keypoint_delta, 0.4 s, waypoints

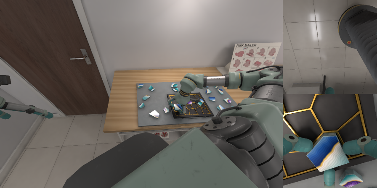R 250 582 391, -1 100 0, -75 -1 -66, 47, tips 0 -36 136, 26 14 133, -27 15 133. L -380 295 125, 0 100 0, 86 0 52, 142, tips 0 82 147, 71 -41 147, -71 -41 147. Base. Head -31 48. Camera 611, 0 75 67, 100 0 0

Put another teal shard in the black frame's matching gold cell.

R465475501494499517506500487t500500500i504503504m496503504 L500500500 B500500500 E501500
